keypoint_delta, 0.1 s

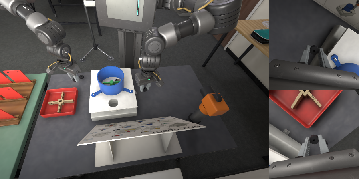R -332 581 484, -1 100 1, -90 -1 45, 26. L 83 548 401, 0 100 -1, -92 0 -39, 26. Base. Camera 667, 4 81 58, 100 -5 0

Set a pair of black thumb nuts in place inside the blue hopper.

R543473464478500513522501483 L457468493525501510476500491 B500500500
